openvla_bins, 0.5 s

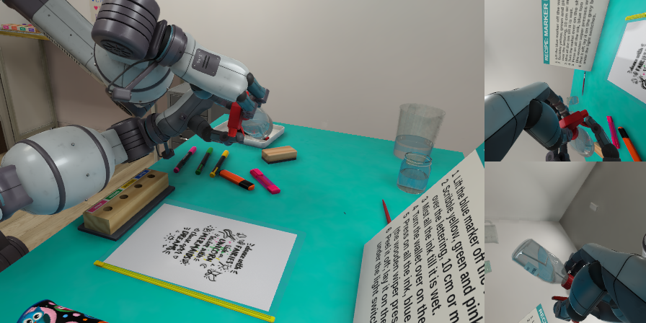R 0 -88 770, 88 28 -38, 33 -94 7, 60, tips 22 17 153, 34 98 155, 9 98 154. L -7 -108 730, 28 24 93, -92 -20 33, 15, tips 21 -40 153, 33 -76 154, 8 -76 154. Base. Camera 450, 4 -90 -43

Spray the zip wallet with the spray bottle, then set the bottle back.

128 128 128 128 128 128 68 129 143 126 127 122 127 128 122 127 128 128 128 128 128 128 1 128 130 129 128 128 128 128 128 128 128 128 128
